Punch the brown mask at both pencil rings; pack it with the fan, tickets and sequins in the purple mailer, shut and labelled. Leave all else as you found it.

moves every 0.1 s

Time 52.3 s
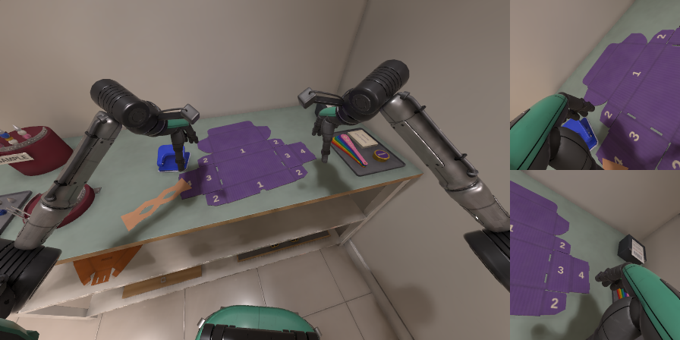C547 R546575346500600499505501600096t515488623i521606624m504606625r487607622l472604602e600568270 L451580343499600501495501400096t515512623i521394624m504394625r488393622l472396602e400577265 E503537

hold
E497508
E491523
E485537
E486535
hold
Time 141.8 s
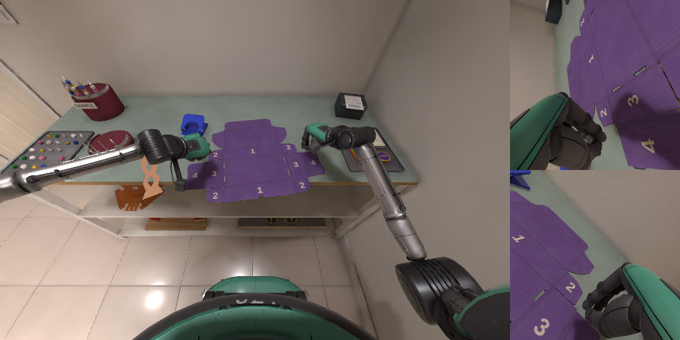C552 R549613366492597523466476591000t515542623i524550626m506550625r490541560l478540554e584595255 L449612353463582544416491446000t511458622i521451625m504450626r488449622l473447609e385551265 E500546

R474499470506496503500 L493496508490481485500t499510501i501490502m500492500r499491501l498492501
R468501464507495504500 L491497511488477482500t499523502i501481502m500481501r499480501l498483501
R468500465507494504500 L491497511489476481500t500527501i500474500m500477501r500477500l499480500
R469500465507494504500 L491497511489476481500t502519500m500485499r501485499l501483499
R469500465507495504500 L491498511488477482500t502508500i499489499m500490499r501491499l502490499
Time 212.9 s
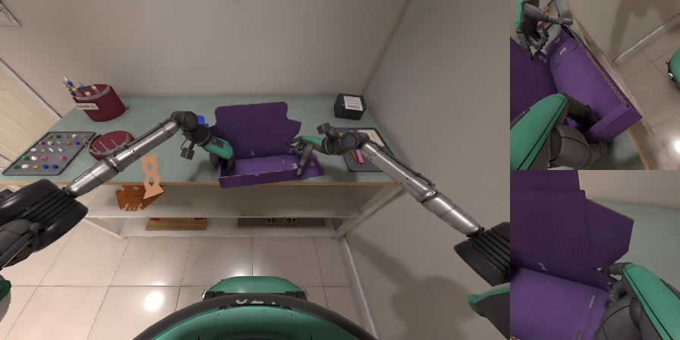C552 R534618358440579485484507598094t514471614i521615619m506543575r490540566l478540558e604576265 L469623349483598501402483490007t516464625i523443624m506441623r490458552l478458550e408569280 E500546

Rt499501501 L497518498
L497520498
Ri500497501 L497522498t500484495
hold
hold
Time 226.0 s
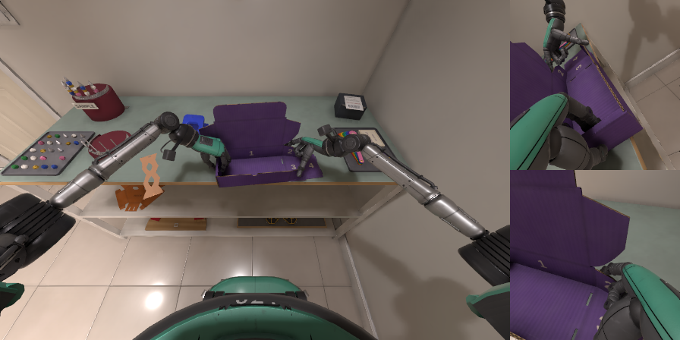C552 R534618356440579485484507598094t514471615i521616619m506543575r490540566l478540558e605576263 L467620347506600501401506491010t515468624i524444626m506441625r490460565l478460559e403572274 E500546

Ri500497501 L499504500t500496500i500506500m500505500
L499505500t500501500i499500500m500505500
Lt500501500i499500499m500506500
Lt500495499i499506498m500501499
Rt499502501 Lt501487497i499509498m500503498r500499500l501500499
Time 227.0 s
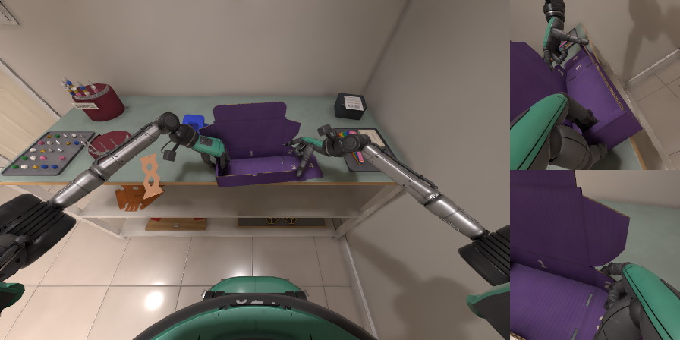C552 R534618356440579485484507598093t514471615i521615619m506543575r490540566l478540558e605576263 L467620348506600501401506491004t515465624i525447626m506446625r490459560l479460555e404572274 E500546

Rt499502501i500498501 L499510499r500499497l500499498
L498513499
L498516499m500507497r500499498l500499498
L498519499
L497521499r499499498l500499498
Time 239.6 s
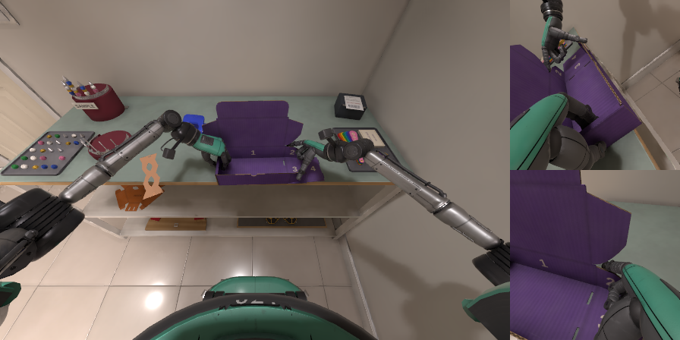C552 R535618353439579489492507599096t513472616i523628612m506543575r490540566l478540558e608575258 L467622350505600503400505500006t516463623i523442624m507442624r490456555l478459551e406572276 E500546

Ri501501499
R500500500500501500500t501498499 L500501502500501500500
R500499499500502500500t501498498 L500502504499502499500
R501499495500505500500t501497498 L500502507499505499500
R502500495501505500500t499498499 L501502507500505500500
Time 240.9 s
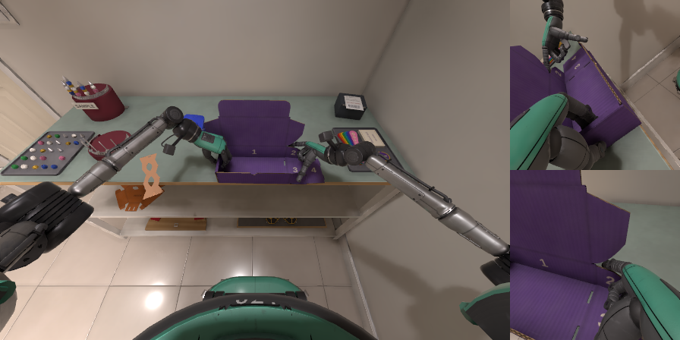C552 R536618351439579493498507600096t512471615i524630611m506543575r490540566l478540558e609575256 L467622353506600503400506506006t516463623i523442624m507443624r490456555l478459551e410571279 E500546

R500499499500501500500 L500501500499501500500
R500499497500502500500 L500502501499502500500
R501500495500504500500 L501502504500504500500
R501500494500505500500 L502502506500505500500
R501500495500505500500 L502502506500505500500
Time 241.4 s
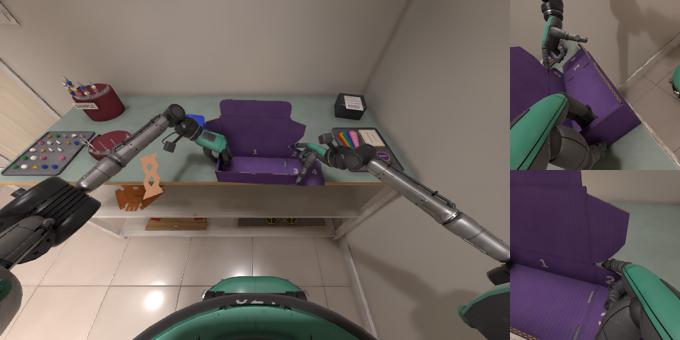C552 R536618350439579497503506600096t512471615i524630611m506543575r490540566l478540558e610575254 L468622354507600503401506511006t516463623i523442624m507443624r490456555l478459551e412570282 E500546

R501500497i500501500 L501502505500504500500
R500500498500501501500
hold
hold
hold
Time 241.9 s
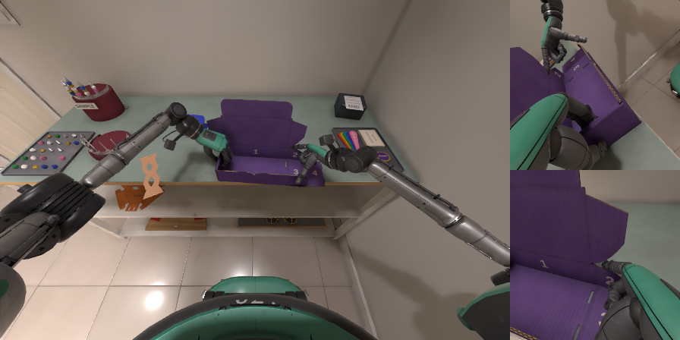C552 R536618349438578499506506600096t512471615i524630611m506543575r490540566l478540558e611575252 L468622355507600502401506514006t516463623i523442624m507443624r490456555l478459551e414570283 E500546

R499500495499502499500 L500502501499502500500
R499500491499504500500 L500502501499504500500
R499500490500505500500i500501499 L501502501500504500500
R499500491500504500500 L501502501500504500500
R499500494
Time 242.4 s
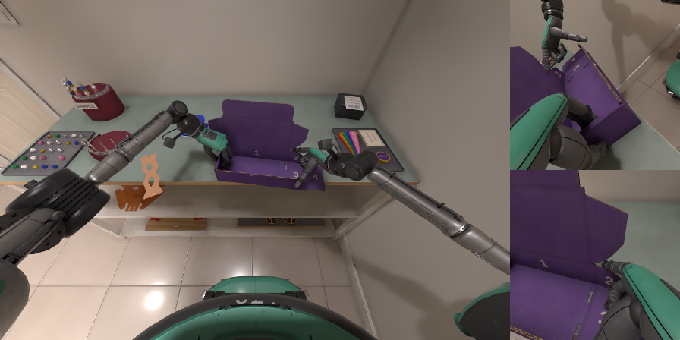C552 R536618345438579502512507599096t512471615i525630611m506543575r490540566l478540558e612576249 L468622356507600502402506520006t516463623i523442624m507443624r490456555l478459551e416569285 E500546

Ri500501499
hold
hold
L500500500
hold
hold
hold
L500500500
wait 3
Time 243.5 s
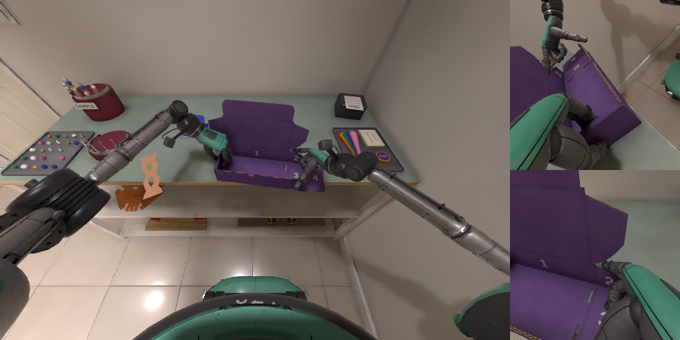C552 R536618344438579502512507599096t512471615i525630611m506543575r490540566l478540558e612576248 L468621356507600502402506520006t516463623i523442624m507443624r490456556l478459551e416569285 E500546

R511499499 Lt500494499i499503499
R523498498 Lt500498500i500501500m500501500
R529496497 Lt500501500i500499500m500499500
R529493497 L501497501i500499500m500498500
R526489496 L503484505t500502500i500498500m500498500
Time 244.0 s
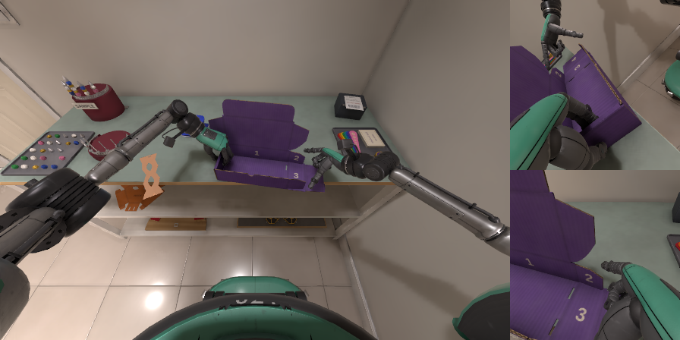C552 R548616343438579502512507599096t512471615i525629612m506543575r490540566l478540558e618569245 L468621356507600501402506520009t516465624i523441625m507441624r490456556l478459551e416569285 E500546

R525486495 L505468508t500502500i500497500m500497500
R524485495 L507459507t500505500i500495500m500495500r500501502l500501501
R522485495 L509459504t500506500i500495500m500494500r500502504l500501503
R513490497 L506474502m500495501r500504505l501502506
Lt499503501i500498501r500502506
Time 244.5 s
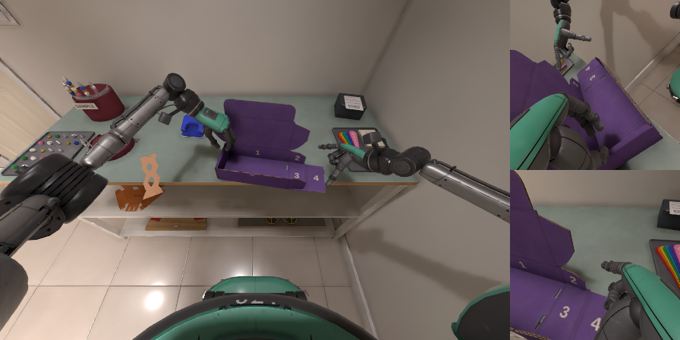C552 R558609341438579503512506599096t512471615i525629612m506543575r490540566l478540558e624557241 L471604359507600502402506520021t516471624i523435625m507435624r490459559l478460554e417563289 E500546

R500500500 L500500500t499502501i500498501r500500504l500500502
Lr500499503l500500502
Ri500503498 Lr500500502
Rt500501500i500499501m500500504 Lr500500502
Rt501506503i500490506m499504521 Lr500500502l501500502
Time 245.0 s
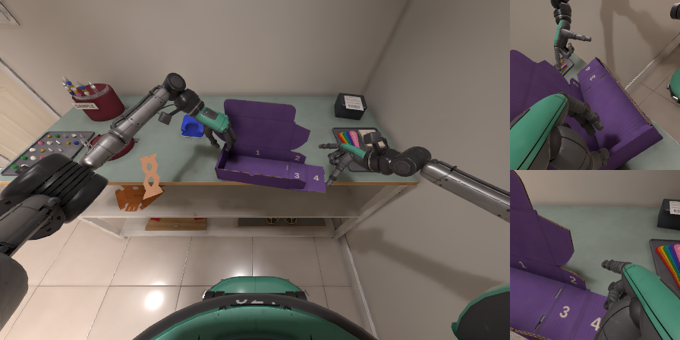C552 R558609341438579502512507599096t512471615i525629611m506543578r490540566l478540558e624557241 L472604359507600501402506520025t515473625i523433626m507434625r490460565l478461558e417563289 E500546

Rt502513507i499481512m499527543
Rt502515508i500485509m501552544l501500501
Rt502511505i499485507m501551526
Ri500492504m501532507
Rm500516500l500500501
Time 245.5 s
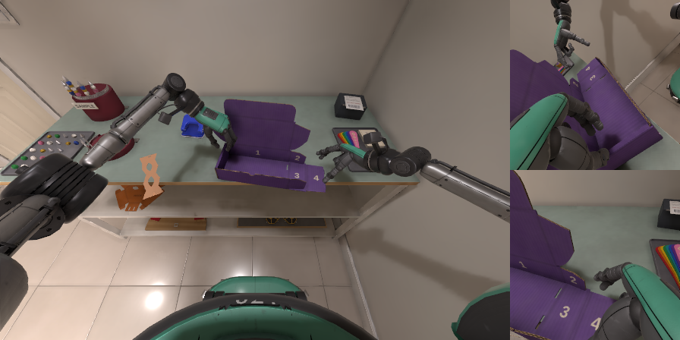C552 R558609341438579502512507599096t515487623i524605624m506597626r490540566l479540559e624557241 L472604359507600501402506520025t515473625i523433626m507434625r490459566l479461559e417563289 E500546

Rm500509500
hold
Rm500502499e497509497
Re493520493
R500500500e489528491
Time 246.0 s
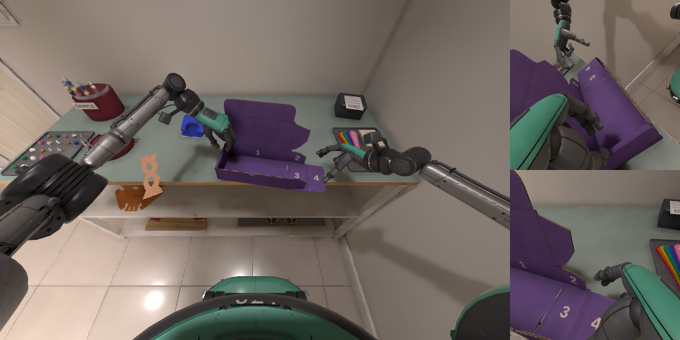C552 R558609341438578502512507599096t515487623i524606624m506606625r490540566l479539560e623561239 L472604359507600501402506520025t515473625i523433626m507434625r490459566l479461559e417563289 E500546

Re485531491
R501499501e482533491
R501499500500501499500e479535491
R501500500e475535493 L500500500
Re472534494
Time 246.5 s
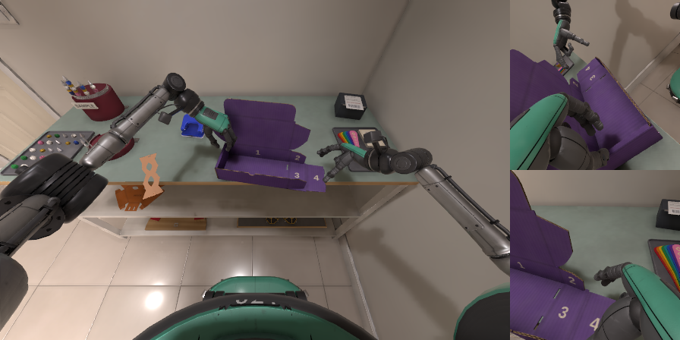C552 R558609341438579502513507599096t515487623i524606624m506606625r490540566l479539560e613578235 L472604359507600501402506520025t515473625i523433626m507434625r490459566l479461559e417563289 E500546

Re470531496
R500500500
Re492507500
hold
hold
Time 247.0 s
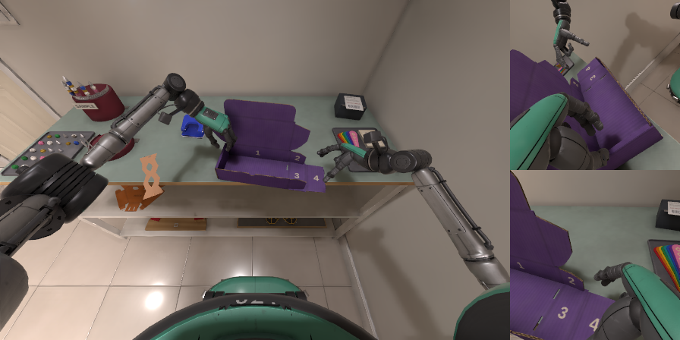C552 R558609341438579502512507599096t515487623i524606624m506606625r490540566l479539560e605587234 L472604359507600501402506520025t515473625i523433626m507434625r490459566l479461559e417563289 E500546

R496499496505497499500t500503501i500493501m500496500 L510500498496488498500t500496500i500504500m500502501
R493497493510494498500t500509501i500487501m500490500 L520499497491476495500t500494500i500506500m500504501
R491496491513492498500t500512501i500485500m500487500 L524499495489470493500t500494500m500505500
R492496491513491499500t500511500i500488500m500487500 L523499495489470493500t500495500i500506500m500506500e488513486
R492498491512492499500t500512500i500488500m500487500 L523500495489470493500t500495500i500506500m500506500
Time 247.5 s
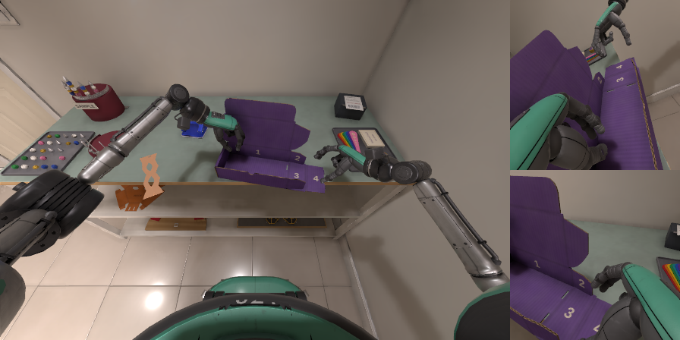C552 R555608338440579509502490599076t515500624i524589625m506593625r490540566l479539560e605587228 L481604357517598492403515480013t515467625i523440626m507439626r490459566l479461559e414568284 E500546

R492498492512492498500t500513500i500488500m500488500 L524500495489470493500t500495500i500506500m500506500
R491497492513492498500t500514500i500494500m500489500 L524500495489470493500t500495500i500506500m500506500
R492497492513492498500t500505500i500496500m500495500 L524500495489470493500t500495500i500506500m500506500
R492497491512492499500t500503500m500496500 L524501494489470493500t500494500m500505500
R492498492512492499500t500502500m500499500 L524503494489470493500t501489496i499507497m499506497r500500499l500500499
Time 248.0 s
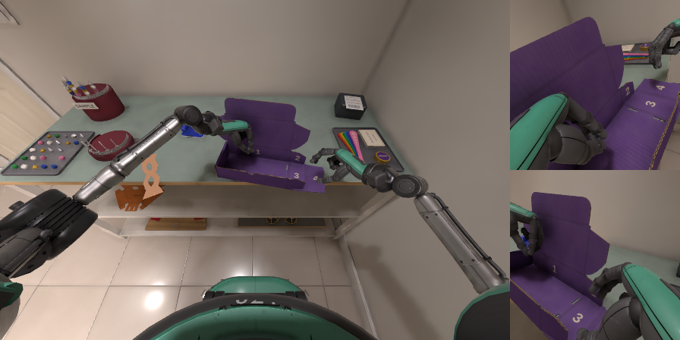C552 R551606334440578520486466593049t515514624i524578625m506578625r490540566l479539560e605586221 L496604354537592488435516426000t515459625i524449626m507448626r490459566l479461559e410574277 E500546

R492498492512492498500t501514498i499493499m500493499r500500498l500500498e496502490 L523511494490470494500t502480492i497510496m499510495r500500497l500500498
R492498492513492498500t500501500i500499500m501500500r499500500l500499500 L522519495490472494500t502479491i497510495m499510494l500500497
R492498492513492498500t500499500i500501500 L515531496493482496500t502482492i498509496m499509495r500500497l501500497
R492498492512492498500m500503501r500500501l500500501 L506539498497492498500t501492497i499505498m499504498r500500497
R491499492512491498500 L501533500t500498499i500501500m499501500r500500497l501499498
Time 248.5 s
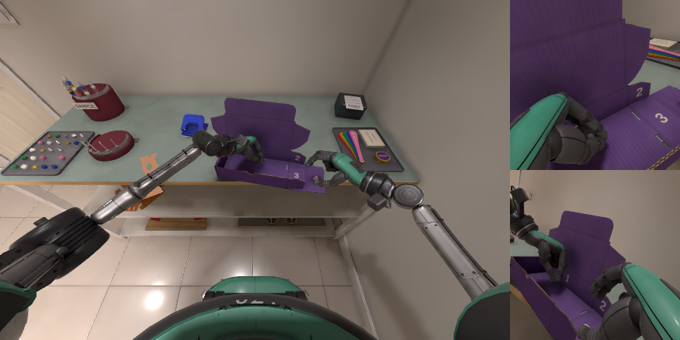C552 R547605330440575528473448581045t515517624i524576625m507578625r490540566l478539559e603587216 L504616352547588491463510408000t515456624i524450625m507450625r490460562l479461556e414582272 E500546

R490500493512491498500t500499500 L499520500r500500497l500500498
R488506495511492498500 L499513500m499501500r500499498l500499498
R485512498510493498500 L500512499l500499500
R484518501508495499500 L500512500r500499500
R486523503506497499500 L500512500t501497499m500501499l500500501
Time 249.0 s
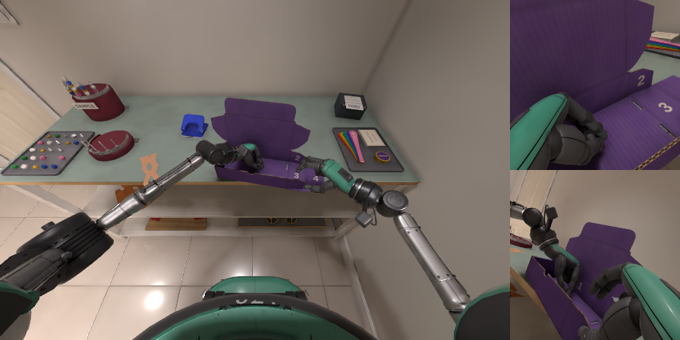C552 R539611329438570534461434564046t515517624i524577625m506578625r490540566l478539560e595593216 L504625353548588491463511408000t515458624i524449626m506450625r490459560l479459554e416584270 E500546

R488526505503498500500 L499514500r500500501
R490525506 L499517499
R495516505 L498517498
R498506503
hold
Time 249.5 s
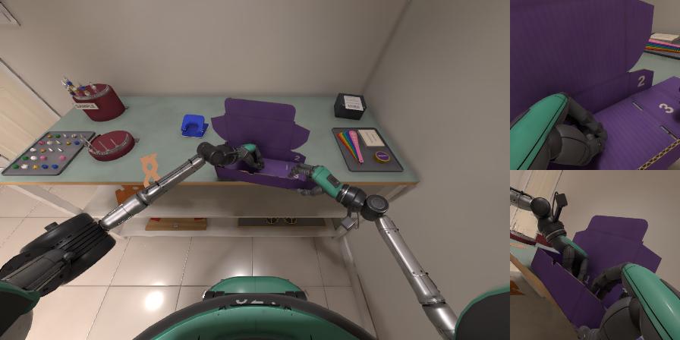C552 R536619331437569535461433563046t515516624i524577625m506578625r490540566l478539560e588597218 L504625354548587493464513408000t516458624i524449626m506452622r490459560l479460555e416585271 E500546

R500500501
hold
hold
R501500503 Li499502499
hold
hold
R500500502
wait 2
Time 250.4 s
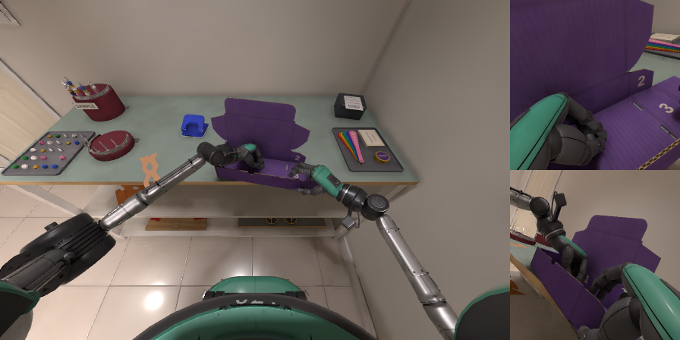C552 R536619332437570535461433563046t515516624i524577625m506578625r490540566l478539560e589597219 L504625354548587493464513408000t516458624i524449626m506452622r490459560l479460555e416585271 E500546

R502500512497501500500
R504500522493502500500
R504500527488504501500
R501501527484505502500
R498501527483507503500
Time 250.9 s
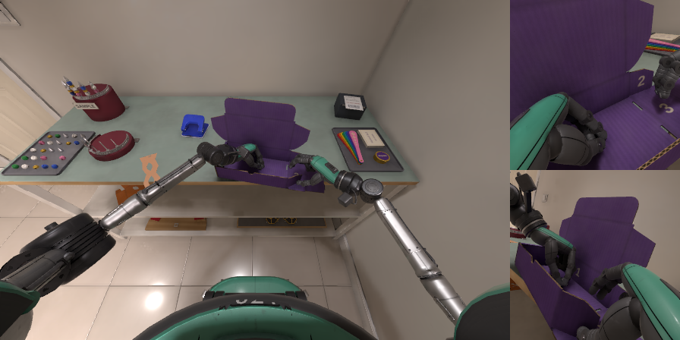C552 R537619341437574526465443574047t516515624i524577625m506578625r490540566l478539560e593595229 L504625354548587493464513408000t516458624i524449626m506452622r490459560l479460555e416585271 E500546

R495500526482508504500
R491500522482508504500t498502501
R487501519482509503500
R484502515483510502500t499503500
R483502512483510501500
